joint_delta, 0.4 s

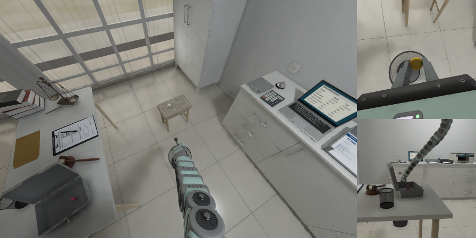R joints 36 14 -6 0 -36 -4 -1, 645 -232 573, 44 -22 -87, 0 -97 25, 31. Torso joints 346. Base. Camera 282 -33 1661, 48 -26 -84, -47 -88 0

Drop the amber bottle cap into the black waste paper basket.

R560490474513486488459469 T456 B500500500
